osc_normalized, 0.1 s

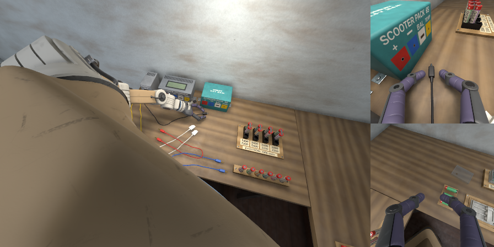R 425 -378 1018, 52 -37 -77, -58 -82 0, 31, tips 0 -24 146, 0 24 146. L 453 339 833, 68 -47 -56, -56 -83 0, 28, tips 0 22 146, 0 -22 146. Base. Head 49 59. Camera 59 51 1511, 34 39 -86, 75 -66 0

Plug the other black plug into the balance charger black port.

[0.000, 0.000, 0.000, 0.000, 0.000, 0.000, 0.50, 0.000, 0.000, 0.000, 0.000, 0.000, 0.000, 0.000, 0.000, -0.006, 0.000, 0.000, 0.000, 0.55, 0.000, 0.000, 0.000, 0.000, 0.000, 0.000, 0.000, 0.000, 0.000, 0.000, 0.000]
